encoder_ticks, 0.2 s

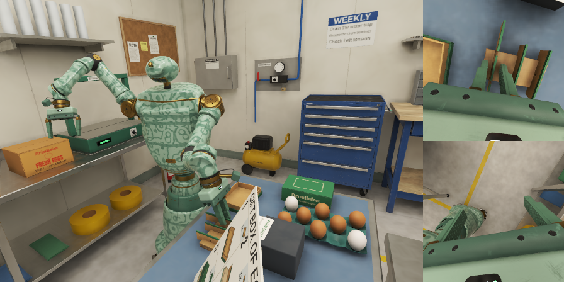R joints 10 146 -10 119 162 -50 172, 436 -364 247, 29 15 -94, 43 -90 -1, 110. L joints 62 -9 36 76 87 125 -7, 590 416 35, 7 30 -95, 97 -24 0, 22. Torso joints 278. Base. Camera 1186 586 501, -90 -30 -31, -30 95 -6
2161,3706,1938,3397,3895,1475,4010,110,2757,1945,2461,2909,3042,3468,1970,22,278,0,0,2048

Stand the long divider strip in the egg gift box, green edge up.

2161,3705,1938,3397,3895,1476,4010,110,2754,1945,2461,2909,3047,3464,1973,22,278,0,0,2048
